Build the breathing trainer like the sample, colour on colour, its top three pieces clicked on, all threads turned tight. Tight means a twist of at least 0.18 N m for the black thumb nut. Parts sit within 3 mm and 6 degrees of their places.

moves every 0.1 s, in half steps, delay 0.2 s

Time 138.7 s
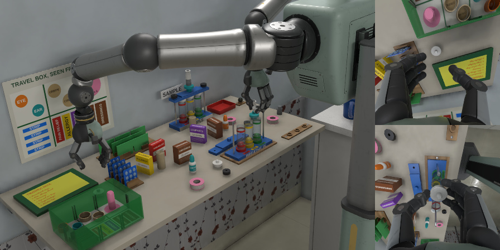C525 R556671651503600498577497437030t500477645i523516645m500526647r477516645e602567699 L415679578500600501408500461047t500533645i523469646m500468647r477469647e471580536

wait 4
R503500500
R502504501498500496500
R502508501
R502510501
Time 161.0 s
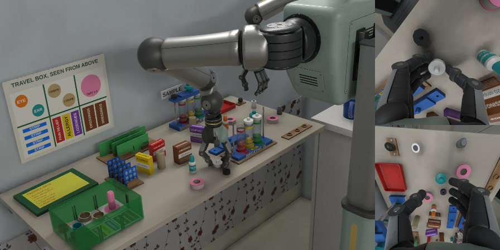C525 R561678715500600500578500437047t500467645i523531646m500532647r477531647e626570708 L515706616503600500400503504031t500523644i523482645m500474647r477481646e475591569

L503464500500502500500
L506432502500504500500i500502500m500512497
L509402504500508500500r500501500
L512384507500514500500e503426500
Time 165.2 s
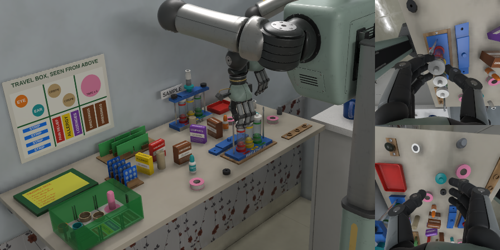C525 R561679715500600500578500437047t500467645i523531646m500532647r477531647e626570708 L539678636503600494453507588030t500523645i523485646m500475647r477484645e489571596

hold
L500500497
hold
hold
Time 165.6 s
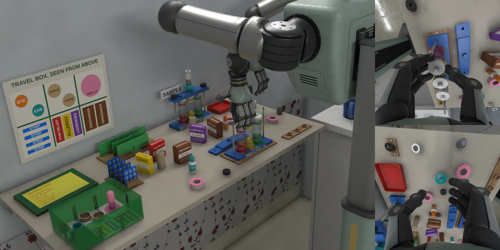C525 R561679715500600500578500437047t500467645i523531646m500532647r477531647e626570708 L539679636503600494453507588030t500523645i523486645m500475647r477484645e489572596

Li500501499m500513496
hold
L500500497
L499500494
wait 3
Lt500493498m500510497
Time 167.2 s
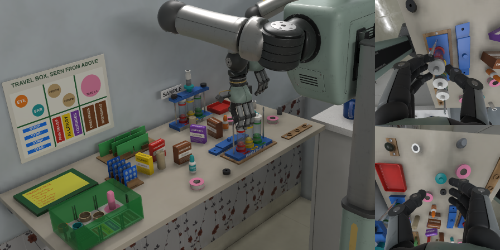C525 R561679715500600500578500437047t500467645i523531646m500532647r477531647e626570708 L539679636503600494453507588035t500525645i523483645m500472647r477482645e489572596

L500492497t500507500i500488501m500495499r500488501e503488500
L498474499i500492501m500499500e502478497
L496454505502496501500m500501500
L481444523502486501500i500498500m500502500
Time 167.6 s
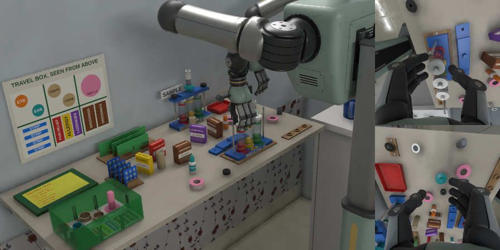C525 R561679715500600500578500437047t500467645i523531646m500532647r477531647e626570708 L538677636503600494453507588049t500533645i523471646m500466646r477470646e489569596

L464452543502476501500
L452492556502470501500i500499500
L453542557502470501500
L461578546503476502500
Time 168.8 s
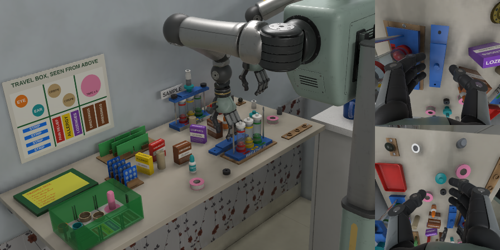C525 R561678715500600500578500437047t500467645i523531646m500532647r477531647e626570708 L525696653502600497428504570048t500534645i523468647m500467646r477468646e492584601

hold
hold
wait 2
L506504505
L512512511
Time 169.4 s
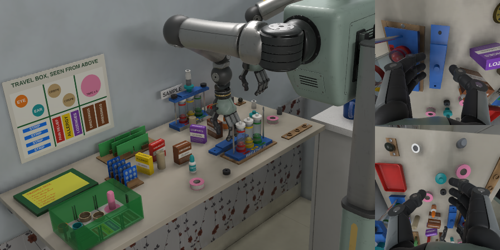C525 R561679715500600500578500437047t500467645i523531646m500532647r477531647e626570708 L525696653502600497428503570048t500534645i523468647m500467646r477468646e492584601

L510520507
L503528500
L501530496
L501528496
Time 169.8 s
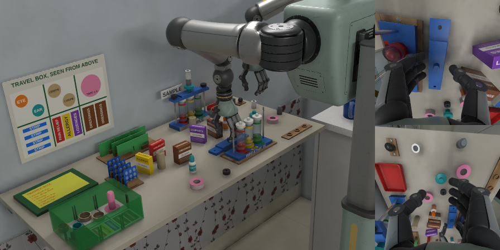C525 R561679716500600500578500437047t500467645i523531646m500532647r477531647e626570708 L527700655502600497428504570048t500534645i523468647m500467646r477468646e494587603

L500522497
L500514497
hold
hold
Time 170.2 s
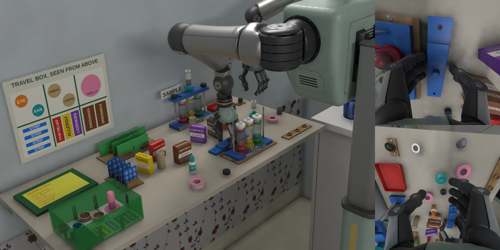C525 R561679715500600500578500437047t500467645i523531646m500532647r477531647e626570708 L527705654502600497428504570048t500534645i523468647m500467646r477468646e495591604

hold
Rt500504500i500497500m500496500r500497500 Lt500497500i500503500m500503500r500503500
Rt500503500i500499500m500498500r500499500 Lt500493500i500507500m500507500r500506500
Rt500511498i500495499m500495499r500495499 Lt500490500i500510500m500510500r500509500
Rt500502500i500498500m500498500r500498500 Lt500498500i500501500m500501500r500500501
Rt500507498i500496499m500496499r500496499 Lt500491498i500504499m500504499r500504499
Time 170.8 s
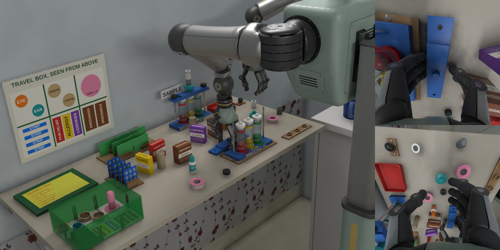C525 R561679715500600500578500437043t500469645i523530646m500530647r477530647e626570708 L527706654502600497428503570041t500530645i523472647m500471646r477472646e495591604

Rt500498500i500499500m500499500r500499500 Lt500483494i500508498m500507498r500508498
Lt500477492i500512497m500512497r500512497
Rt500497501
R497506488500502500500 Lt500478492i500514496m500513497r500513497
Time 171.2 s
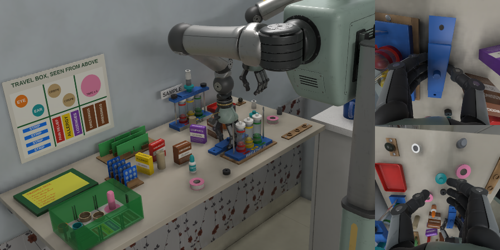C525 R561679715500600500578500437035t500474644i523526646m500527646r477526646e626570708 L527706654502600497428503570035t500527644i523474646m500474646r477473646e495591604

R490522476500506500500i500500501
R483538463500508500500 L500488497
R476550451500510500500 L500468497
R476554445500512500500e454534491 L500438497e491458496
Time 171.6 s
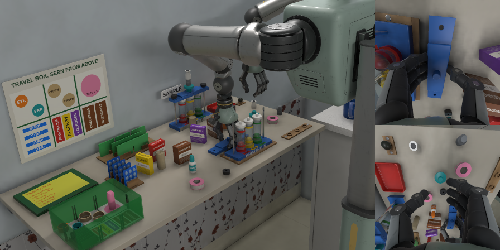C525 R559682712500600500576500435038t500471645i523527646m500527646r477527646e623573708 L527705654502600497428503570034t500526644i523474646m500474646r477474646e495590604

R476552448500512500500 L500412497e491438491
R482542457502510501500 L507394493
R488530466502506501500 L518388489500502500500
R493516480 L529394484500504500500
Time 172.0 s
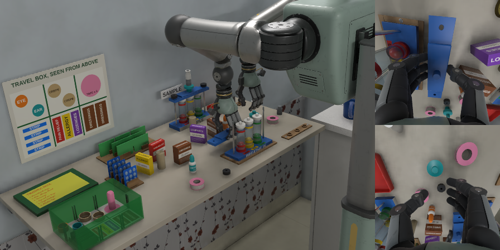C525 R554694702500600500570500428038t500471645i523527647m500527646r477527646e615580706 L527690654502600498428503570034t500526644i523474646m500474646r477474646e492578601

R499506492500502500500 L542408476498506499500
L542430476
L534448480500504500500
L522468486
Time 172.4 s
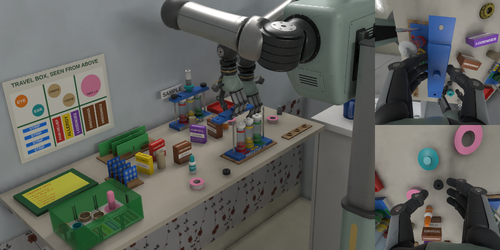C525 R552697698500600500568500427038t500471645i523527647m500527646r477527646e613582706 L534669650502600498431503572034t500526644i523474646m500474646r477474646e492566598

L510486493
hold
hold
L500500497
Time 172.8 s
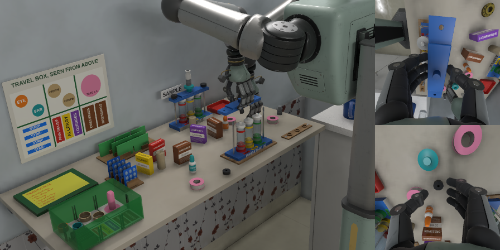C525 R552697699500600500568500427038t500471645i523527647m500527646r477527646e613582706 L538663648502600498432503573034t500526644i523474646m500474646r477474646e492564598

hold
R501498496
hold
R501498496
R501498496
hold
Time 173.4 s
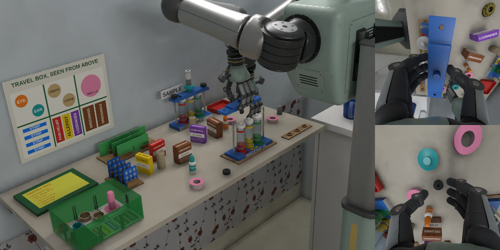C525 R552697698500600500568500427038t500471645i523527647m500527646r477527646e613582706 L538663648502600498432503573034t500526644i523474646m500474646r477474646e492564598

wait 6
L507498490
L515498483498500499500e502496501
L522500476
L526502474500500497500
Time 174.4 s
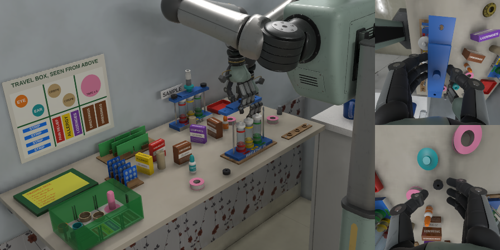C525 R552697698500600500568500427038t500471645i523527647m500527646r477527646e613582706 L539663647503600497432504573034t500526644i523474646m500474646r477474646e492564598

L524506473
L519508477500500497500
L512510487
L506512492
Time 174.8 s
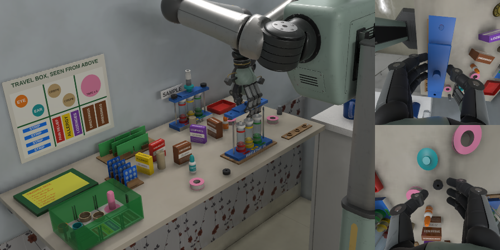C525 R552697698500600500568500427038t500471645i523527647m500527646r477527646e613582706 L545665642505600497432506573034t500526644i523474646m500474646r477474646e492565598

hold
hold
hold
L500500497
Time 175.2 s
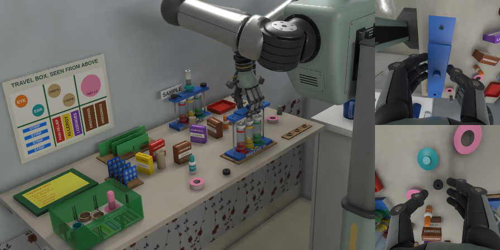C525 R552697698500600500568500427038t500471645i523527647m500527646r477527646e613582706 L545667641505600497432506573034t500526644i523474646m500474646r477474646e492566598

hold
L500502497
L501502498
L502504497
L501506496
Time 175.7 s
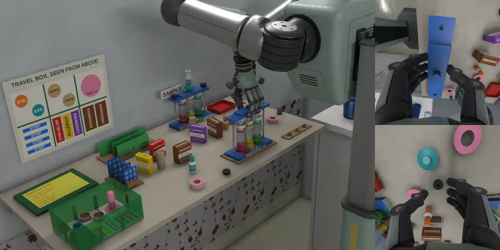C525 R552697698500600500568500427038t500471645i523527647m500527646r477527646e613582706 L545667641505600497432506573034t500526644i523474646m500474646r477474646e492567598

L501506496
L501506498
L501508498
L500508497
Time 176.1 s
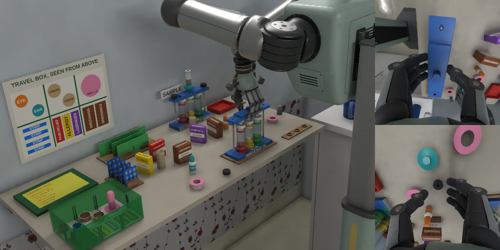C525 R552697698500600500568500427038t500471645i523527647m500527646r477527646e613582706 L545669641505600496432506573034t500526644i523474646m500474646r477474646e492568599

L500506497
L501508498
L502508497
L501508496
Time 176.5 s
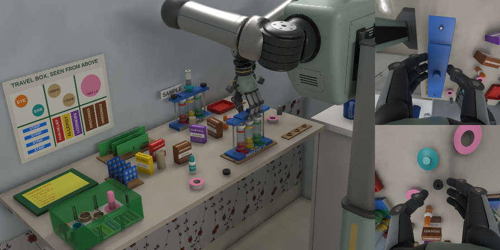C525 R552697698500600500568500427038t500471645i523527647m500527646r477527646e613582706 L545671641505600497432506573034t500526644i523474646m500474646r477474646e492569599

L500508497
L501508498
L501506498
L500504497
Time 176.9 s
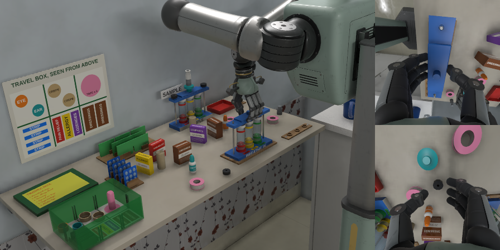C525 R552697698500600500568500427038t500471645i523527647m500527646r477527646e613582706 L545673641505600496432506573034t500526644i523474646m500474646r477474646e492571599

L500504497
hold
hold
R500504497
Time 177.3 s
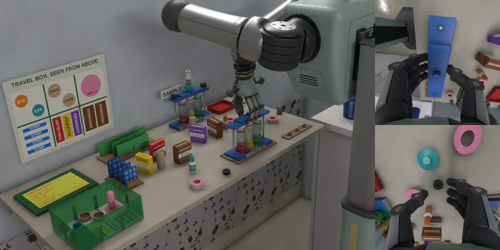C525 R552697698500600500568500427038t500471645i523527647m500527646r477527646e613582706 L545674641505600497432506573034t500526644i523474646m500474646r477474646e492572600

R498510496
R498520496
R500528497
R501530498
R501526498
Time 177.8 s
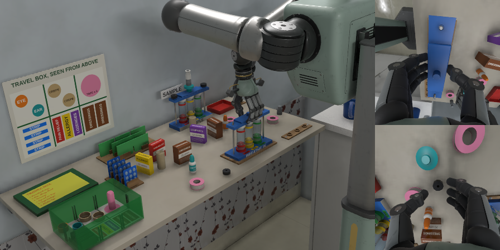C525 R552701698500600500568500427038t500471645i523527647m500527646r477527646e612585705 L545674641504600497432506573034t500526644i523474646m500474646r477474646e492572600

R500518497
R500514497
hold
hold
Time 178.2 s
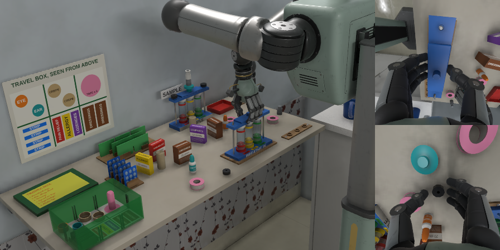C525 R552707698500600500568500427038t500471645i523527647m500527646r477527646e610589705 L545674641504600497432506573034t500526644i523474646m500474646r477474646e492572600

hold
hold
Rt500503500i500496500m500497501r500498501 Lt500489497i500507498m500507498r500507498
Rt500507500i500492500m500494501r500494501 Lt500499500i500501500m500501500r500501500
Rt500510500i500489500m500491500r500491500 Lt500501500i500499500m500499500r500499500
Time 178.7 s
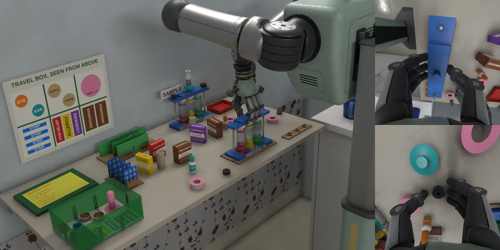C525 R552707698500600500568500427037t500472645i523526647m500527646r477526646e610589705 L545674641504600497432506573034t500526644i523474646m500474646r477474646e492572600

Rt500507500i500494500m500494500r500495500
Rt500505500i500495500m500494500r500494500 Lt500500499i500499500m500499500r500499500
Rt500501500i500499500m500499500r500499500 Lt500501500i500499500m500499500r500499500
Rt500504498i500497499m500496498r500498499 Lt500505500i500495500m500495500r500495500
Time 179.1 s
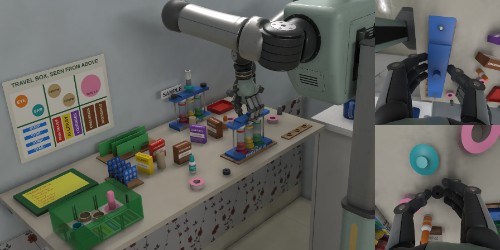C525 R552707698500600500568500427023t500479645i523517647m500520647r477519647e610589705 L545674641504600497432506573038t500528644i523473647m500472646r477472647e492572600

Rt500508497i500496498m500494498r500497499 Lt500506500
Rt500510496i500495498m500493497r500496498
Lt500503501
Ri500497499m500491497r500497499 L502496497
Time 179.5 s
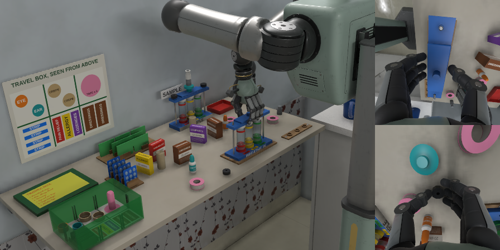C525 R552707698500600500568500427021t500482644i523513645m500521647r477515645e610589705 L545674641505600497432506573048t500533644i523468647m500468647r477468647e492572600

Rt500507498m500490497 L502494497
R502486494500496500500m500489497 L501482498
R503464492500490500500 L500462497
R505446484500470500500 L493442483500490500500e490460476
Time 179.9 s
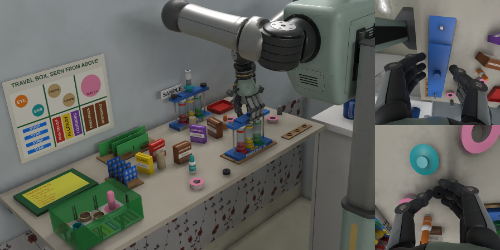C525 R552706698500600500569500428021t500483644i523511645m500522647r477513645e611588705 L545673641505600496432506573049t500534645i523468647m500468647r477468647e492571599

R510438470500442500500 L479432455502470501500
R512440459500424500500e498442496 L461446427500448503500e461454425
R510448455500418500500 L449482406500432503500e458468412
R509454457501418498500 L451528405500432503500
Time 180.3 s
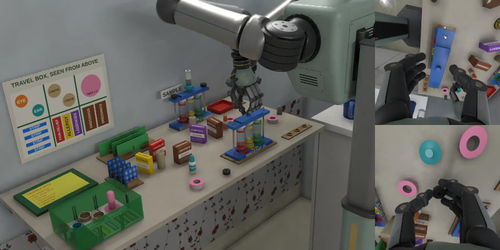C525 R554694693499600500591500459021t500483644i523511645m500522647r477513645e612577705 L540660633504600498417504556049t500534645i523468647m500468647r477468647e486561588

R512456459501418498500 L457568419500440503500
R511458461500418500500 L463590431499448502500
R513460462500420500500 L469594438498452503500
R514458461500418500500e505472496 L472590440499456504500
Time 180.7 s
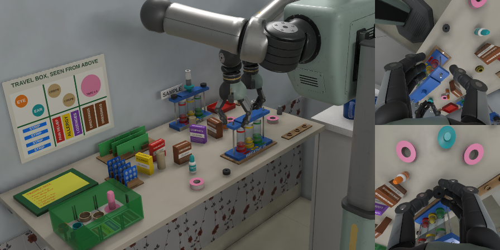C525 R556683683500600500596500528021t500483644i523511645m500522647r477513645e612567704 L529676613502600500400502509049t500534645i523468647m500468647r477468647e477569574

R514456461500418500500e505476496 L474584444500460503500
R514456461500420500500 L479568455500468503500
R512456459500418500500 L485554469500478503500
R511458461500418500500 L493534483499488502500
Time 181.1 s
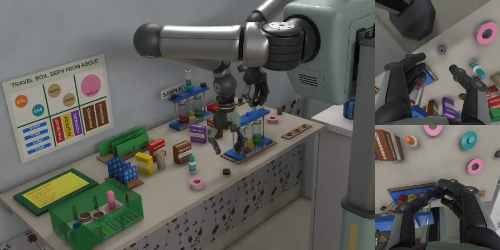C525 R558674674499600500562500579021t500483644i523511645m500522647r477513645e613560702 L523693603500600500402500481049t500534645i523468647m500468647r477467647e473583564

R513460462500418500500
R514462463500420500500 L500500500
R514466461501418498500e491460479
R513474462501422498500m500488496e486466478
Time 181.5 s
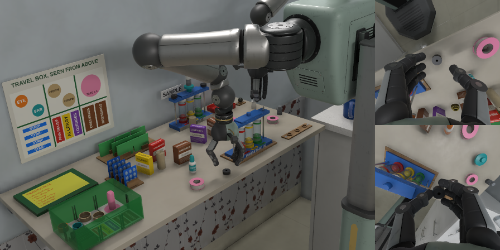C525 R560666667499600500511500599021t500483644i523511645m500522647r477513645e613551699 L522696601500600500403500478049t500534645i523468647m500468647r477467647e473587563

R511482464500428500500e490476483
R510488470498442499500
R509492481498458499500
R505496489500474500500
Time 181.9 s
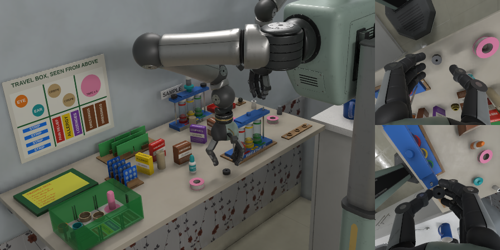C525 R562662659500600500459500591021t500483644i523511645m500521647r477513645e610545695 L522696601500600500403500478049t500534645i523468647m500468647r477467647e473587563

R505498494500488500500
hold
hold
hold
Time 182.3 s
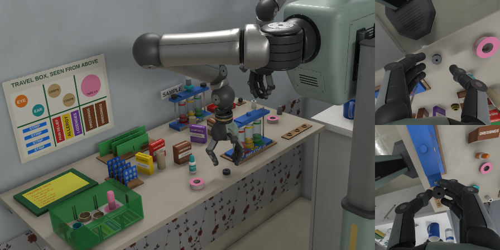C525 R563662658500600500448500585021t500483644i523511645m500521647r477513645e610544694 L522696601500600500403500478049t500534645i523468647m500468647r477467647e473587563

hold
L503498500
R502500501 L504498501
hold
R503500500 L504498501
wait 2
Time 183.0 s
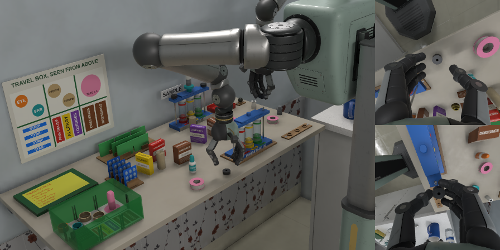C525 R563662658500600500448500585021t500483644i523511645m500521647r477513645e610544694 L522696602500600500403500478049t500534645i523468647m500468647r477467647e473587563

hold
hold
R503498500
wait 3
R504502495503500502500
R507504490506500505500
R508506489506500505500
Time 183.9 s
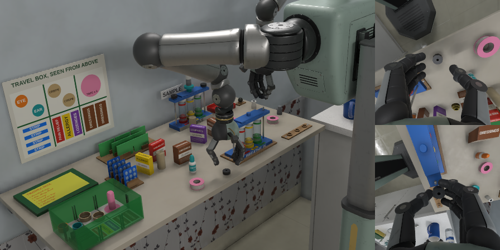C525 R563662658500600500448500585021t500483644i523511645m500521647r477513645e610544694 L522696602500600500403500478049t500534645i523468647m500468647r477467647e473587563

R506506492505500504500t500506499m500487496
R504508495
R503510500
R502510501
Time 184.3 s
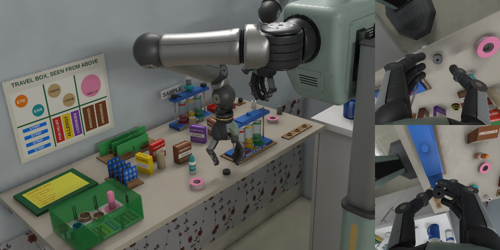C525 R564663656497600504448495585021t500482644i523511645m500521647r477513645e607545693 L522696602500600500403500478049t500534645i523468647m500468647r477467647e473587563

R502510501
R501510498t500508497i500499500r500499500
R502510497
R504510498
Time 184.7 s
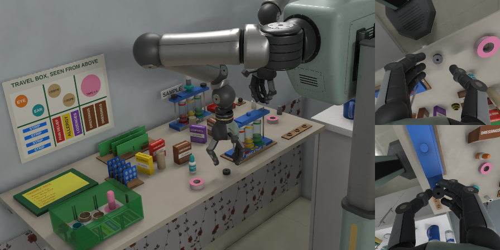C525 R563666657497600504448495585021t500482645i523511645m500520647r477513645e606547694 L522696602500600500403500478049t500534645i523468647m500468647r477467647e473587563

R503510500
R503510500
R503508500
R501506498
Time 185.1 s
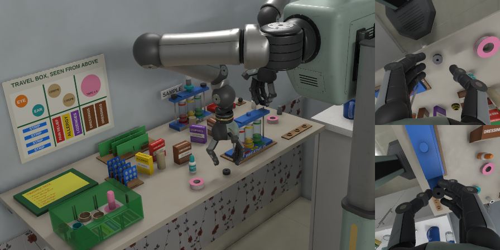C525 R564668657497600504448495585021t500482645i523510645m500521647r477512645e605549694 L522696602500600500403500478049t500534645i523468647m500468647r477467647e473587563

R501506498
R503508500
R503508500
R501506498
